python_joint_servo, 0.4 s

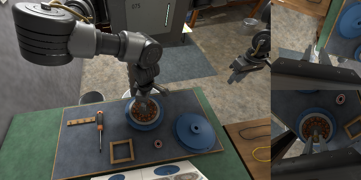R joints 109 12 -113 123 -64 6 -42, 410 -93 138, 0 0 -100, 87 -49 0, 22. L joints 121 47 -120 128 -72 13 -12, 426 314 194, 0 -1 -100, 1 -100 1, 28. Torso joints 774. Base. Camera 713 -180 672, -58 9 -81, 21 98 -4
right.servo_j([1.903, 0.202, -1.969, 2.139, -1.122, 0.102, -0.729])
right.gripper.move(0.022)
left.servo_j([2.114, 0.819, -2.091, 2.231, -1.259, 0.220, -0.208])
left.gripper.move(0.028)
torso.move(0.774)
base.move(0.000, 0.000, 0.000)

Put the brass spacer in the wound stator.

right.servo_j([1.784, 0.172, -2.054, 2.090, -1.079, -0.034, -0.765])
right.gripper.move(0.000)
left.servo_j([2.111, 0.820, -2.092, 2.234, -1.257, 0.215, -0.205])
torso.move(0.775)
